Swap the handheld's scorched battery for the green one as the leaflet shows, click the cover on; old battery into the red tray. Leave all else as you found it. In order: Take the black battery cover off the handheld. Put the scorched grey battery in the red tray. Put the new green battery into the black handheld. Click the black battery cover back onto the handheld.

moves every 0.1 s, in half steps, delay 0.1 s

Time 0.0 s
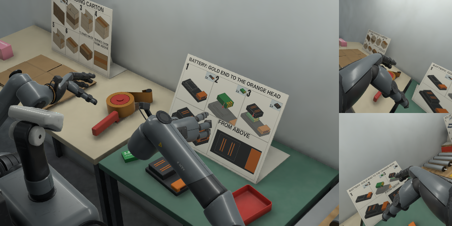C534 R501721561500545589600496502096t517487622i529606624m506607625r482607621e527734453 L424729620582552524520514403096t517513622i529394624m506393625r482393621e323767578

hold
R500496500 L500496500
R500486500e500486500 L500486500e500486500
R500472500e500470500 L500472500e499472498
R499460498e500460500 L499460498e500460500
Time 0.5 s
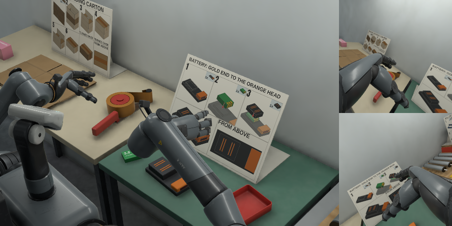C534 R501719561500545590600496502096t517487622i529606624m506607625r482607621e527732454 L425726620582552524520514403096t517513622i529394624m506393625r482393621e323766578

R499450498e499456503 L499450498e501454506
R500450500e499456503 L500450500e501454506
R501458502e500458500 L501458502e501458502
R500462500e500462500 L500462500e499462498
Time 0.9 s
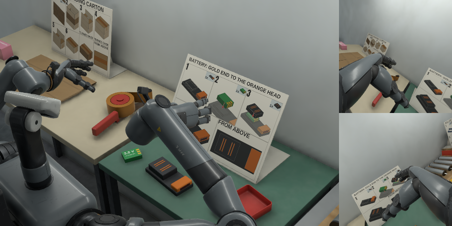C534 R501708561500545590600496502096t517487622i529606624m506607625r482607621e527723454 L424716620582552524520514403096t517513622i529394624m506393625r482393621e324756579

R500462500e500462500 L500460500e499462498
R499458498e500458500 L499458498e500458500
R500460500e500460500 L500460500e500460500
R500460500e500460500 L500462500e500460500
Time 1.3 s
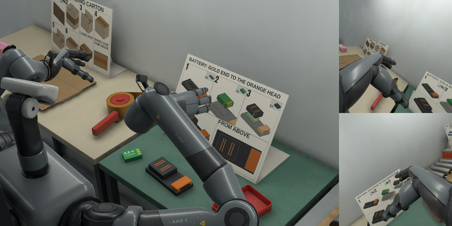C534 R501698561500545590600496502096t517487622i529606624m506607625r482607621e527712454 L424706620582552524520514403096t517513622i529394624m506393625r482393621e324745579

R500462500e500462500 L500462500e500462500
R500464500e500464500 L500464500e500464500
R500466500e500464500 L500464500e500466500
R500472500e501468497 L500472500e499470494
